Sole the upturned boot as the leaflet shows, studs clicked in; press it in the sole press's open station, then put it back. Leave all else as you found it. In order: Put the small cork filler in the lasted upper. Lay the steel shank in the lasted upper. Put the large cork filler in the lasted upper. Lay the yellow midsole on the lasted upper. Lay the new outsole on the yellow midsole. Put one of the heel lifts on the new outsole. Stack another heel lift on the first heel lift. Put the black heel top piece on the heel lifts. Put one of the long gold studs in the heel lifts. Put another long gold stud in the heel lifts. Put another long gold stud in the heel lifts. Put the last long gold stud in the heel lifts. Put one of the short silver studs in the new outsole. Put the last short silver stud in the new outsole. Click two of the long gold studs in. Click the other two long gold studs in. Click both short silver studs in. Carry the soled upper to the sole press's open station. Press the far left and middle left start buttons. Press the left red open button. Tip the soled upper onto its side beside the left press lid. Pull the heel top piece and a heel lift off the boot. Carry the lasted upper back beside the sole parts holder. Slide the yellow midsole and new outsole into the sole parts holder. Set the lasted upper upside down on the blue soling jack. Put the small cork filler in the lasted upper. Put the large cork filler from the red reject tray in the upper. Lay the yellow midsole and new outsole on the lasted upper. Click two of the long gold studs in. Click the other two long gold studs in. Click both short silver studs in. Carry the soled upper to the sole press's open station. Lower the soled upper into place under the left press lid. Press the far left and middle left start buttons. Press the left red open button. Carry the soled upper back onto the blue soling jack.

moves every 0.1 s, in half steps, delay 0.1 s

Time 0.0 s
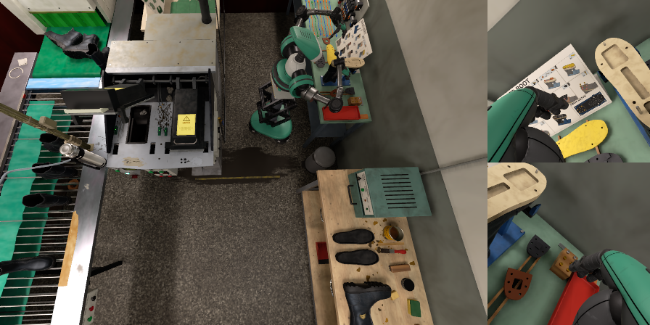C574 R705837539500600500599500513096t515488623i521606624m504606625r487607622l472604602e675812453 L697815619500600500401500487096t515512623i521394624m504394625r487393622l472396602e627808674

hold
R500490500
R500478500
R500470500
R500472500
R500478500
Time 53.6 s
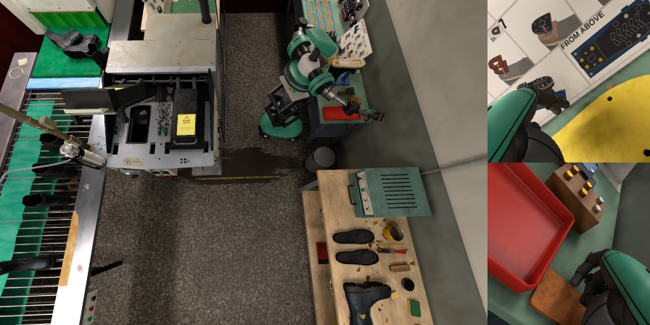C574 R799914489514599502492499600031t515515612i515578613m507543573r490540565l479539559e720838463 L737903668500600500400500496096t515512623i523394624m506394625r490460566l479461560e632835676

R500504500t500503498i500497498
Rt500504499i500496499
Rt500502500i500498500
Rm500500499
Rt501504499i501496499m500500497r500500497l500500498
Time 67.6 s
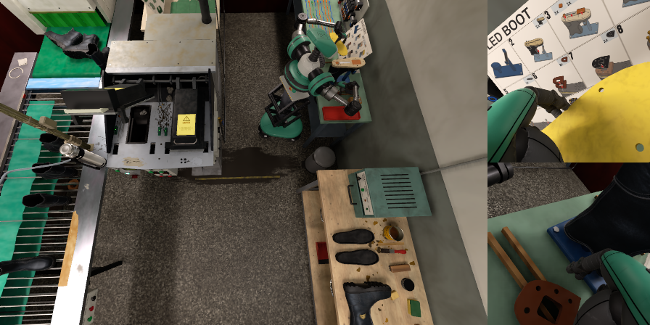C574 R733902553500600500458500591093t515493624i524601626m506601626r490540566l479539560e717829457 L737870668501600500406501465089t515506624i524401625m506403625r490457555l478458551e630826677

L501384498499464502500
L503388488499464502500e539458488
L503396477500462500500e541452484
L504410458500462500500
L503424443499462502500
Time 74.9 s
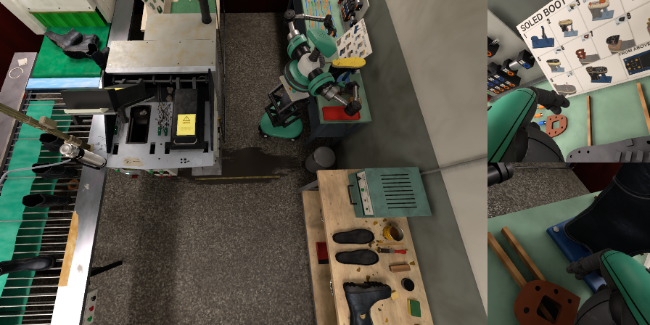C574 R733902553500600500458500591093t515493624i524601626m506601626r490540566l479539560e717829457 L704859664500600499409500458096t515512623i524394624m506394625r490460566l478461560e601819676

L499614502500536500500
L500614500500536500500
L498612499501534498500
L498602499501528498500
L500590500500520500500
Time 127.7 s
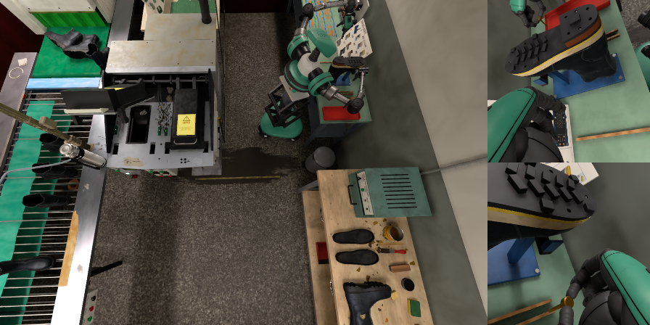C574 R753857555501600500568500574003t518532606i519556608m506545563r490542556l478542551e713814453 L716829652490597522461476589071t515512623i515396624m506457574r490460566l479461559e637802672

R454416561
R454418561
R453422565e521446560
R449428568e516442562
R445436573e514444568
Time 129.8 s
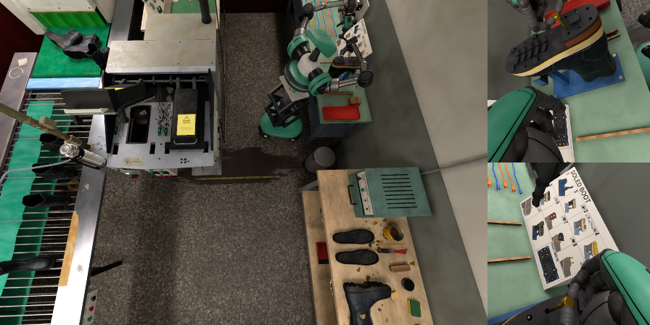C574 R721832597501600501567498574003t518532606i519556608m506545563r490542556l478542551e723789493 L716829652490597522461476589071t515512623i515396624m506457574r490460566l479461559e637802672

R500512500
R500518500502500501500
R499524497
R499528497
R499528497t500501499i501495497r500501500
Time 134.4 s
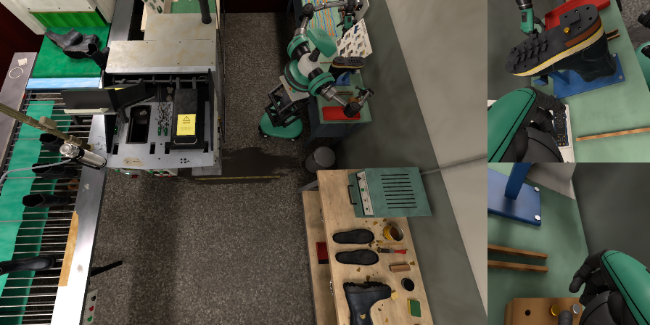C574 R779896534500600500545500589013t517527606i517566608m506544574r490541566l479540559e713825452 L716829652490597522461476589071t515512623i515396624m506457574r490460566l479461559e637802672

hold
hold
hold
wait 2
R504512500
R505524498e508500507
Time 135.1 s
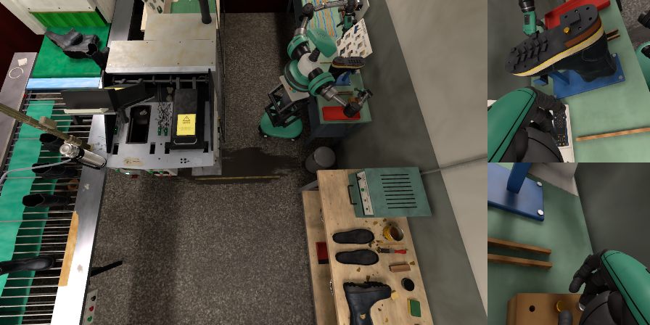C574 R779899534500600500545500589013t517527606i517566608m506544574r490541566l479540559e713827453 L716829652490597522461476589071t515512623i515396624m506457574r490460566l479461559e637802672

R503530497
R503526499
R500516500
hold
R498502499
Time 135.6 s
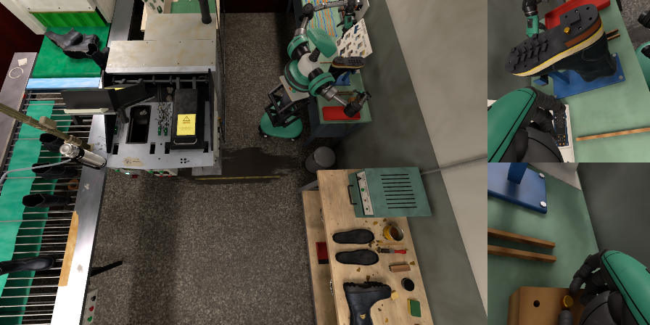C574 R780904534500600500546500589012t517527606i518566607m506544574r490541566l479540559e715827454 L716829652490597522461476589071t515512623i515396624m506457574r490460566l479461559e637802672

Rt500503500i500498500
Rt500505500i500495500
hold
Ri500496501
Rt500502500i500496501
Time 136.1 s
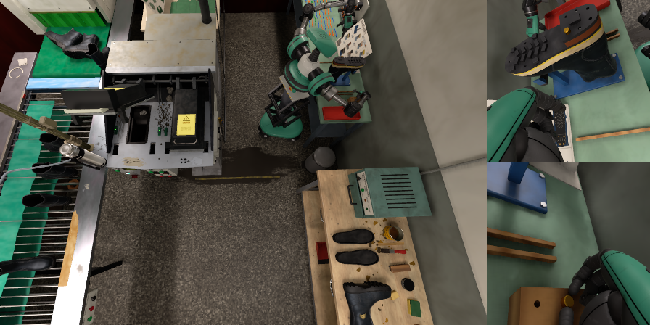C574 R780904534500600500546499589006t517531606i518562607m506544574r490541566l479540559e715827454 L716829652490597522461476589071t515512623i515396624m506457574r490460566l479461559e637802672

Ri500496500
Rt500502500i500495500
Rt500498500i500495500
Rt500501499i500499499
Rt501504498i501498498m500500498r500500498l500500498
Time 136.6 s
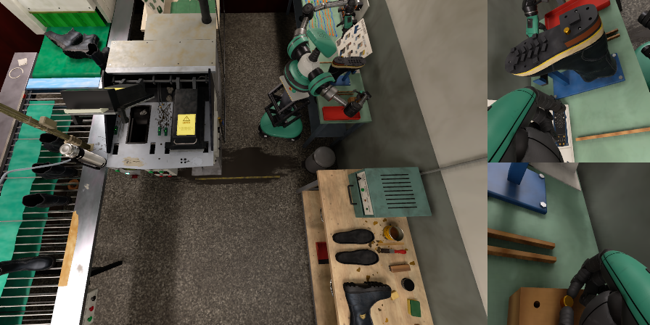C574 R780904534500600501546499589004t517531607i518558608m507544574r490541566l479540559e715827454 L716829652490597522461476589071t515512623i515396624m506457574r490460566l479461559e637802672

Rt501507497i501497498m500500497r500500497
Rt501505498m500500497l500500497
Ri500495499m500500497r500500497
Rm500500497r500500497l501501498
Rt500505498m500500497l501501498
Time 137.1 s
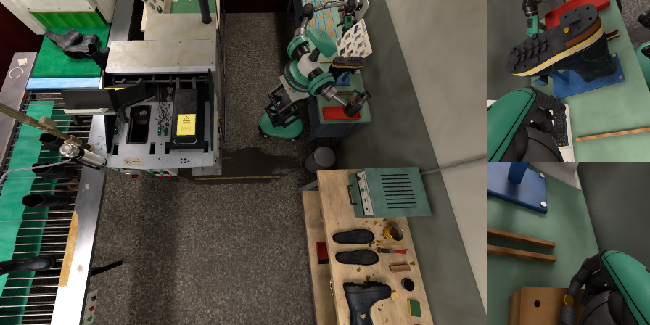C574 R779904534500600500546499589002t518534606i518558607m507544570r490540562l479540556e715827454 L716829652490597522461476589071t515512623i515396624m506457574r490460566l479461559e637802672

Ri501495498m500500497r500500497l500501498
R500492500
R500480500m500500497r500501497l500500498
R502470501t501503499i501496499m500500497
R500466500t500501499i500498499m500501498l500501498
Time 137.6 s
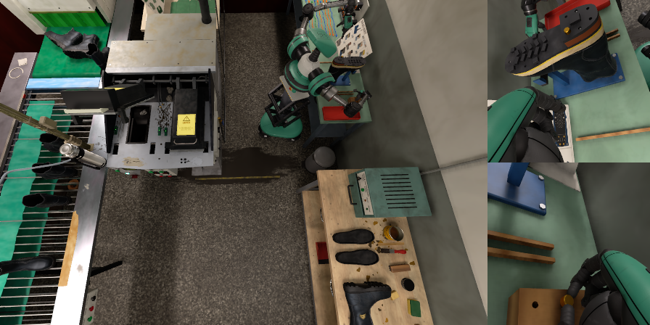C574 R780902534500600500545500589002t517534606i519558608m507544565r490541558l479541553e714827454 L716829652490597522461476589071t515512623i515396624m506457574r490460566l479461559e637802672

R500466500m500500501r499501500l500500501
R500466500t500501499m500500502r499501501
R500464500m500500503r500500502
R500458500
R489446511
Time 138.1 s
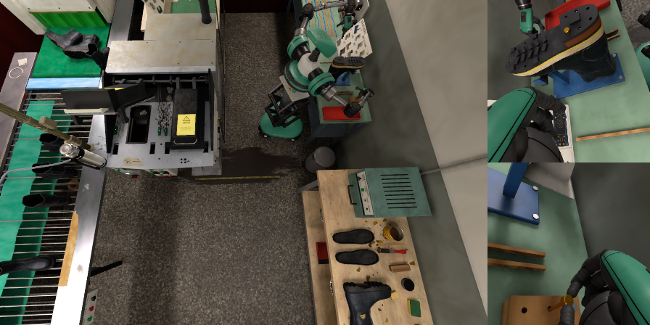C574 R779893534500600500545500589002t517534606i518559608m507544567r490542559l478541553e713825452 L716829652490597522461476589071t515512623i515396624m506457574r490460566l479461559e637802672

R473432524
R456426536e492478493
R447422546i501496498l500500501
R441422550t501502499
R441424552i501495498m500500499r500500499l500500499
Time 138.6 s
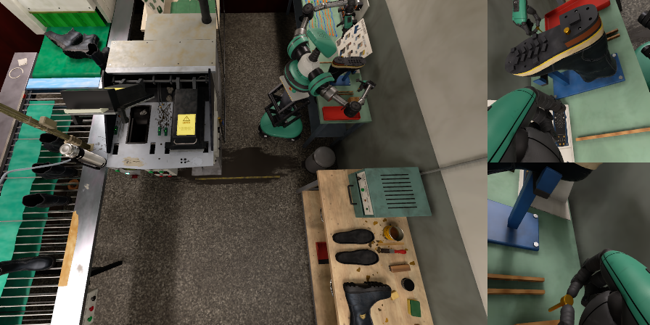C574 R770875542501600500546499589002t517534606i518558608m507544567r490541559l478541554e711821451 L716829652490597522461476589071t515512623i515396624m506457574r490460566l479461559e637802672

R441424550t501503499m500500498r499501498
R441424550t500504498i501495497m500500497l500501498
R441424550i501495497r500501498l500501498
R441424550m500501498e513466522
R441422550e516462526
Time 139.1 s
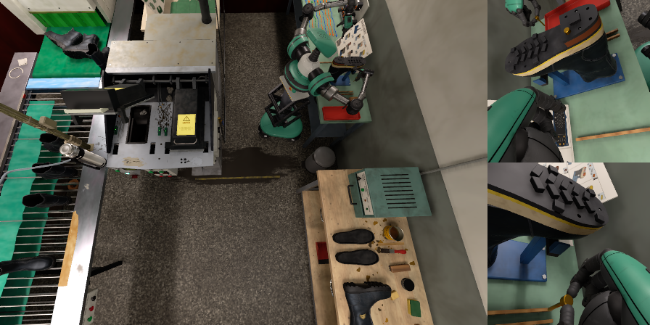C574 R755856554501600500546500589002t518534606i519558607m507544564r490542557l478542552e712816453 L716829652490597522461476589071t515512623i515396624m506457574r490460566l479461559e637802672

R441422552r500501499e516458530
R441426552
R441428552t500504499m500500499
R439428555
R436434558t500503499i500496498
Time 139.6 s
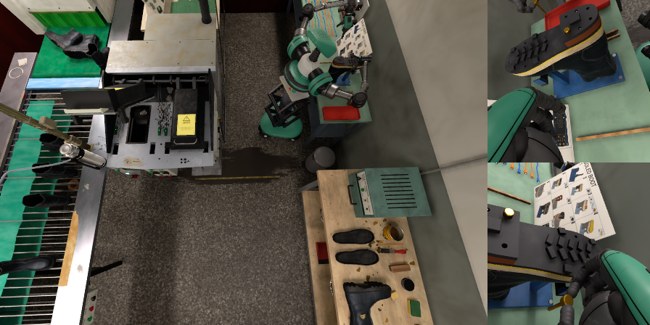C574 R739837567501600500546500589003t517534606i519558607m507545563r490543556l478542551e717806461 L716829652490597522461476589071t515512623i515396624m506457574r490460566l479461559e637802672

R434450562t500501499i500498499m500499501r500499501
R433468566m500499503r500499502l501499502e513452559
R445494558t501501499m500499504r500499503e510462551
R463518539l501499502
R482524519
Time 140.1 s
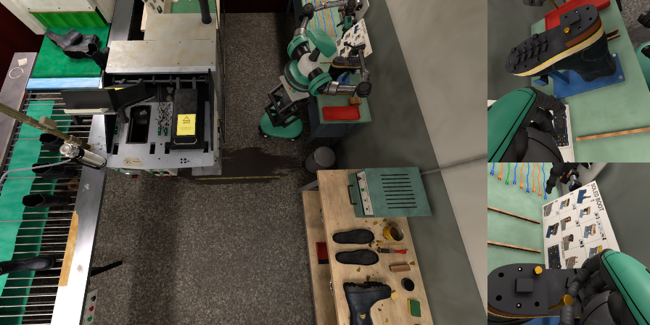C574 R723829582501600499546500589002t518534606i518558608m507544566r490542558l479541553e720794475 L716829652490597522461476589071t515512623i515396624m506457574r490460566l479461559e637802672

R493512506m500500501l500500501
Rr500499501
hold
hold
R501502498503500499500
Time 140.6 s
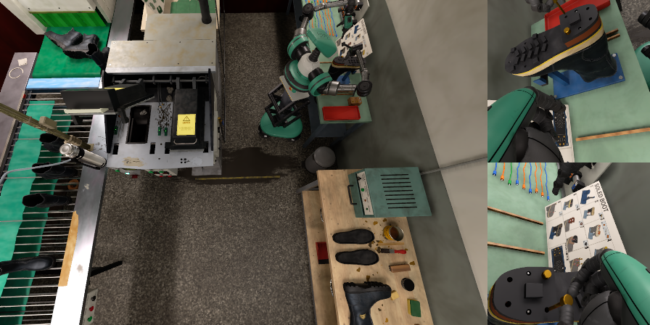C574 R722831584500600500546500589002t518534606i518558608m507544567r490541560l478541554e721794477 L716829652490597522461476589071t515512623i515396624m506457574r490460566l479461559e637802672

R501506498503500497500
R501510498505500498500
R501510498
R501512498
R500512500
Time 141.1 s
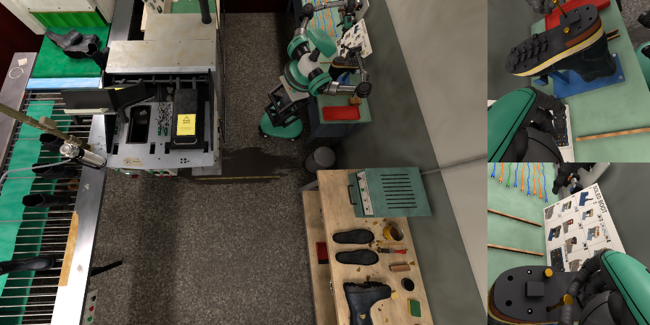C574 R722834584502600503545497589002t518534606i518558608m507544567r490541560l478541554e721795475 L716829652490597522461476589071t515512623i515396624m506457574r490460566l479461559e637802672

R498518499
R498524499501500498500
R497530497
R499530497t499501500
R499520497t500501500i500499500
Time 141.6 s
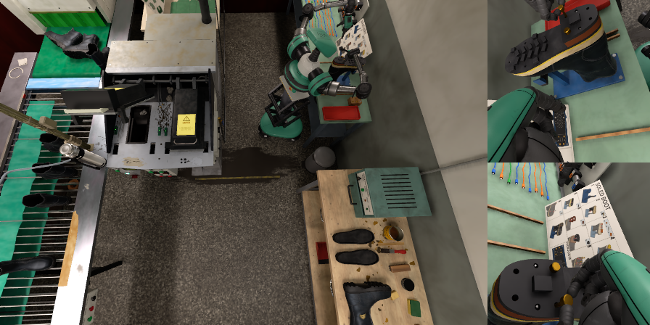C574 R722840583502600503545496589002t518534606i518558608m507544567r490541560l478541554e722797475 L716829652490597522461476589071t515512623i515396624m506457574r490460566l479461559e637802672

Rt500499500i500501500
hold
Rt501498500i500502500
Rt500497500i499503500
Rt500495500i499506499m500500501r500500501l500500501
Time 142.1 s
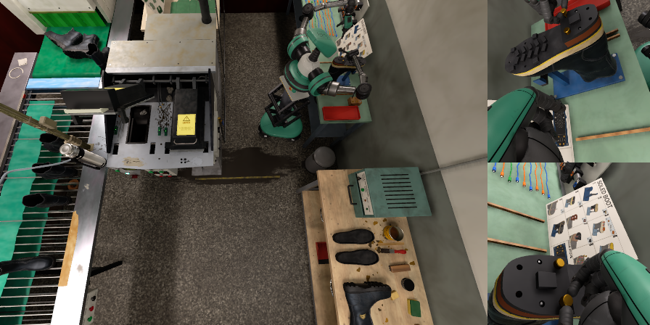C574 R722841583502600503545496589005t518532607i518560608m507544567r490541560l478541554e722798474 L716829652490597522461476589071t515512623i515396624m506457574r490460566l479461559e637802672

Rt499497500i499505500m500500504r500500502l500499502
Rm500500505r500498503l501498503
Rm500500505r500498503l501498503
Rr500499503
Rl500500502
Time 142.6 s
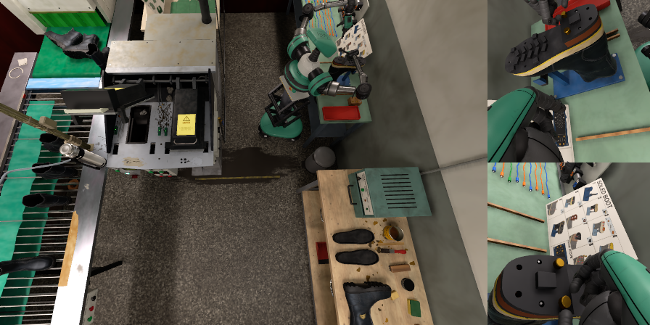C574 R722841583502600503545496589012t517528607i517566608m507544573r490539564l479538558e722798474 L716829652490597522461476589071t515512623i515396624m506457574r490460566l479461559e637802672

Rm500500501
Rr500501501
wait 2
R503474497
R509450488500502500500t500499500i500501500e488484491
R529460464500504500500e482498469
R549490437499506502500e477522444
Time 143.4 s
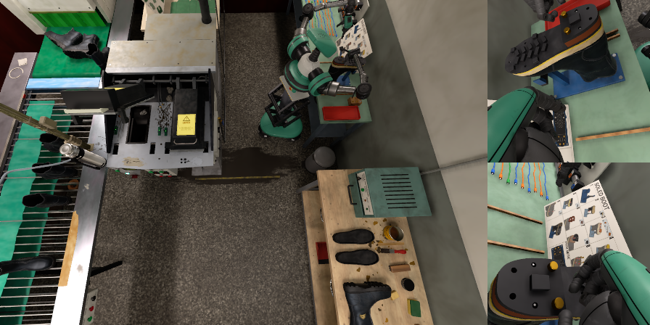C574 R723836582502600503546496589012t517528607i517566608m507544574r490540565l479539559e721797474 L716829652490597522461476589071t515512623i515396624m506457574r490460566l479461559e637802672

R562516419499508502500
R568526415497508501500
R566536416497508501500
R562544419498508499500
R558554424498510499500
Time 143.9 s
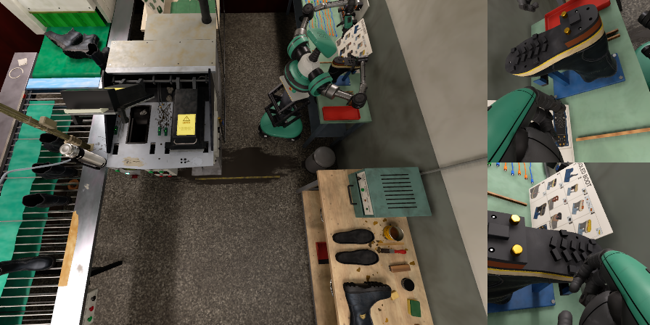C574 R738839564501600502551497586013t517527607i517567608m507544574r490540565l479539559e715807458 L716829652490597522461476589071t515512623i515396624m506457574r490460566l479461559e637802672

R556564430498510499500
R554572435497508501500
R550578438497508501500
R544582442500508500500
R541584445500510500500
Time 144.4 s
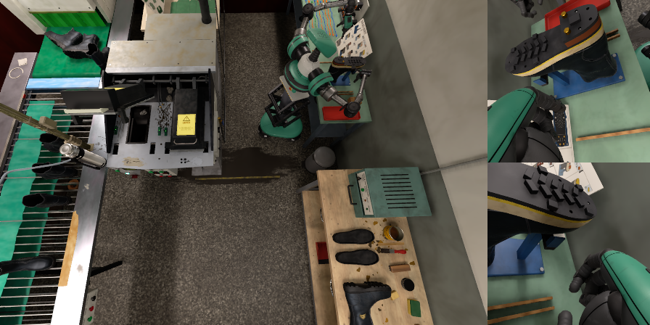C574 R753856546501600501558499582013t517527607i517567608m507544574r490540565l479539559e706818447 L716829652490597522461476589071t515512623i515396624m506457574r490460566l479461559e637802672

R541586445498510499500
R543588446498508499500
R543588446500508500500
R540586449500508500500
R532582457498508499500
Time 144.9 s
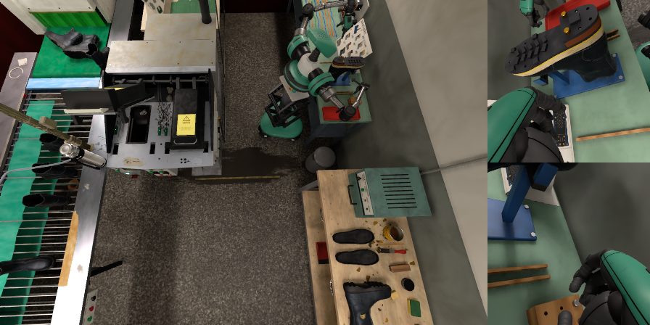C574 R764879532500600501564499577013t517527607i517567608m507544574r490540565l479539559e701824442 L716829652490597522461476589071t515512623i515396624m506457574r490460566l479461559e637802672

R524576467e506504502
R514564480e509500506
R508552490501502498500
R501532496
hold
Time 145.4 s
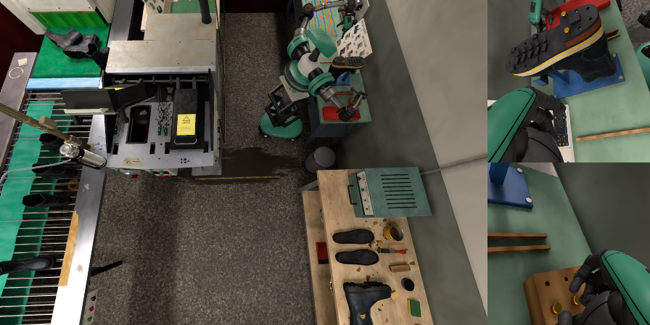C574 R770897524501600500567500574013t517527607i517567608m507544574r490540565l479539559e702825443 L716829652490597522461476589071t515512623i515396624m506457574r490460566l479461559e637802672

R500498500500500500500
hold
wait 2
R502512501
R504526500
R503532497
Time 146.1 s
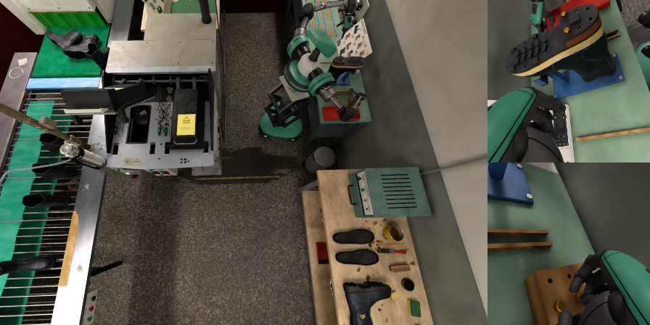C574 R770899524501600500567500574013t517527607i517567608m507544574r490540565l479539559e702826443 L716829652490597522461476589071t515512623i515396624m506457574r490460566l479461559e637802672

R501526498
R500516500
hold
hold
Rt500503500i500498501
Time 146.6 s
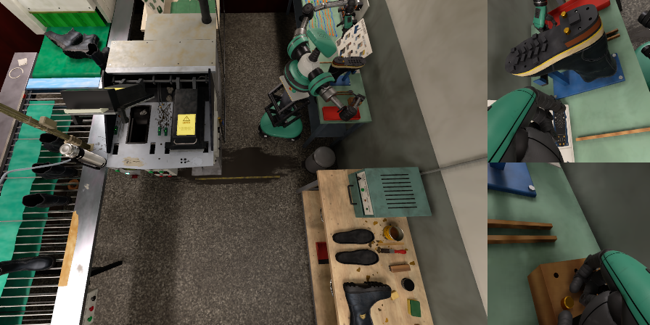C574 R771904524501600500567499574013t517527606i517566607m507544574r490540565l479539559e704826445 L716829652490597522461476589071t515512623i515396624m506457574r490460566l479461559e637802672

Rt500505500i500496501
Ri500496501
Ri500495500
Rt500502500i500495500
Rt500497500
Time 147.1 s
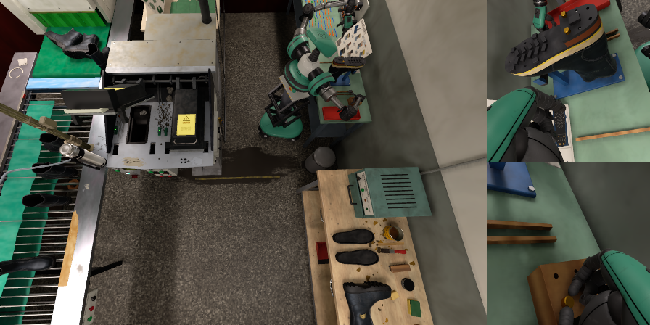C574 R771904524501600500567499574006t517532606i518561607m507544574r490540565l479539559e704826445 L716829652490597522461476589071t515512623i515396624m506457574r490460566l479461559e637802672

Ri500496501
Ri500496501
Ri500496500
R497504497i500495500
Ri500495500
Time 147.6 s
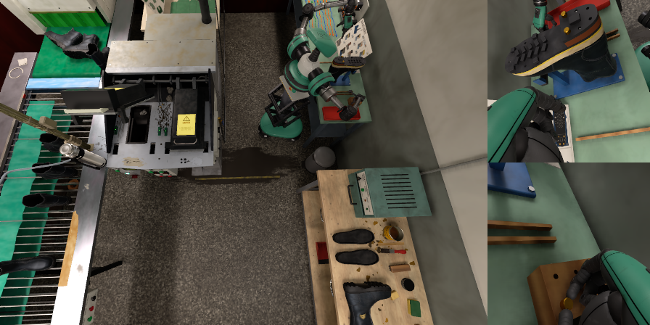C574 R771904524501600500567499574006t517529606i519556608m507544574r490540565l479539559e704826445 L716829652490597522461476589071t515512623i515396624m506457574r490460566l479461559e637802672

Rt500502499i500499499
Rt501505498i501498498m500500498r500500499l500501499
Rt501506497i501497497m500500497r500500497l501500497
Rt501505498i501496498
Ri501495498m500500497r500500497l501501497
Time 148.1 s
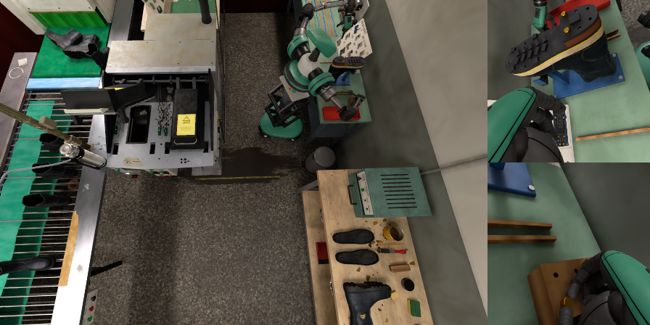C574 R771904524501600500567499574003t518532606i519556607m507544572r491540564l479539557e704826444 L716829652490597522461476589071t515512623i515396624m506457574r490460566l479461559e637802672

Rt499503499m500500497r500500497l501500497
Rm500500497l500500498
Rm500500497r499500497l500500498
hold
R497494501m500500497r500501497l500501498
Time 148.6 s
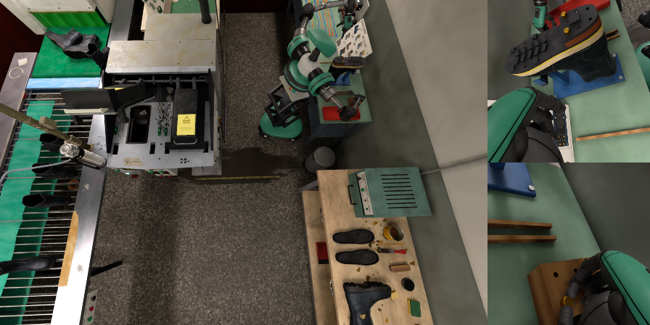C574 R771904524501600500567499574002t518533607i519557608m507544567r490540559l479539554e704826444 L716829652490597522461476589071t515512623i515396624m506457574r490460566l479461559e637802672

R499482502
R500468500t500502498m500500497r500501498
R500464500i500493497m500501498r499501499l500501499
R500464500
R500464500
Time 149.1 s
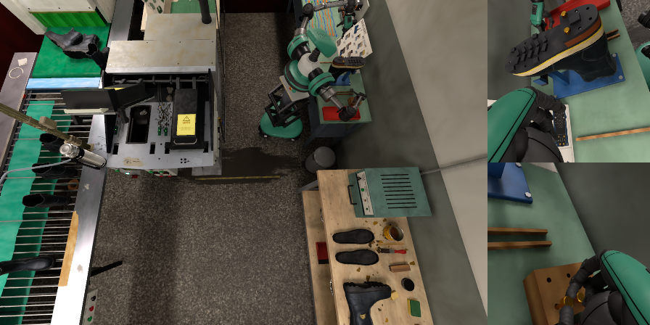C574 R771899524501600500567500574003t518533606i518557608m507545563r490541557l479541552e702826443 L716829652490597522461476589071t515512623i515396624m506457574r490460566l479461559e637802672

R500458500m500500499r500502499l500501499
R497448501
R492430510
R483412521
R476400529
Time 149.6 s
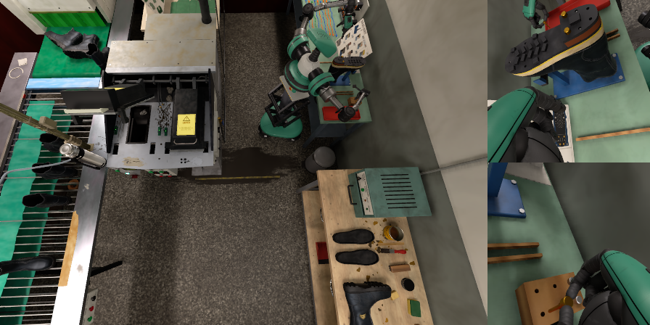C574 R770885525501600500567499574003t518533607i518557609m507545562r490543556l478542551e700825442 L716829652490597522461476589071t515512623i515396624m506457574r490460566l479461559e637802672

R472396532
R471394534
R471392534
R471392534e516470513 Le498500499
R471394534e519464518
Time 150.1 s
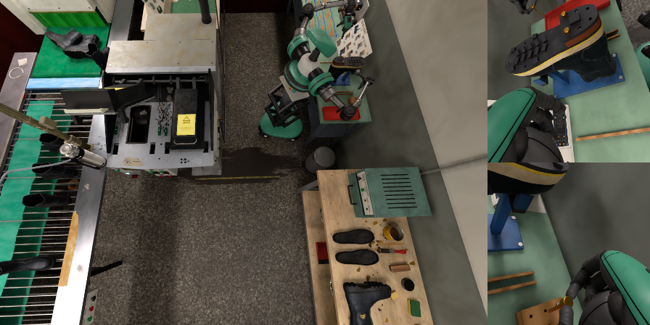C574 R762858533501600500567499574003t518533606i518557609m507545562r490543556l478542551e701821443 L716829652490597522461476589071t515512623i515396624m506457574r490460566l479461559e637802672

R471394536
R466398536
R460404547t499501498i501493495
R450416555
R441432567e527448541
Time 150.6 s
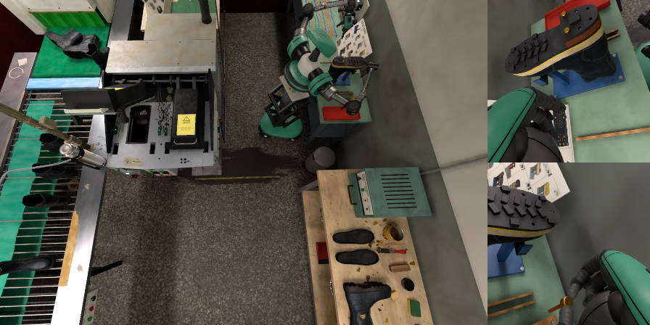C574 R753832544501600500567499574003t518532606i518556608m507545562r490543556l478542551e707812448 L716829652490597522461476589071t515512623i515396624m506457574r490460566l479461559e637802672

R434450575e525444546
R427472581
R424490584
R425502586
R425510586e523454567
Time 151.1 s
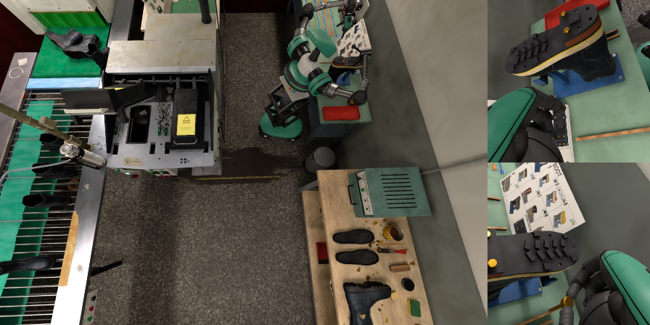C574 R735823563501600499567500574003t518532606i519556608m507545562r490543556l478542551e714799461 L716829652490597522461476589071t515512623i515396624m506457574r490460566l479461559e637802672

R423512586e519452572
R424512584e516452579
R424510584e512454589
R426512583e507458591
R439520566e503470574
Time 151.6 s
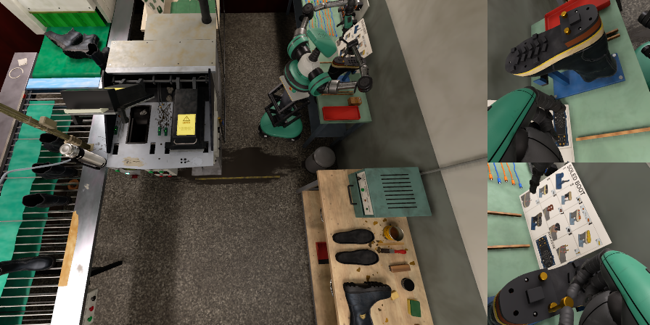C574 R715826585501600499567500574003t518532606i519556608m507545562r490543556l478542551e719787481 L716829652490597522461476589071t515512623i515396624m506457574r490460566l479461559e637802672

R461530545
R481526520
hold
hold
hold
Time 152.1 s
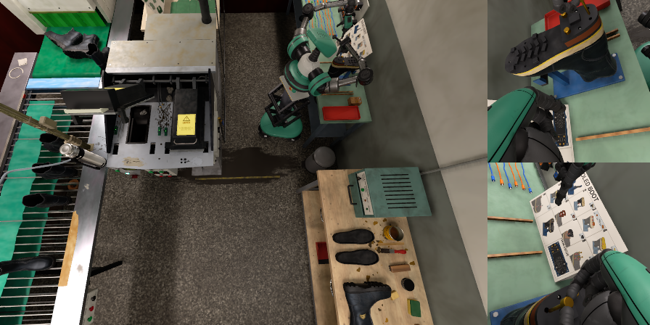C574 R707831593500600500567500574003t518532606i519556608m507545562r490543556l478542551e719783493 L716829652490597522461476589071t515512623i515396624m506457574r490460566l479461559e637802672

hold
R499500502503500499500
R499502502
R498506499503500497500
R498508499
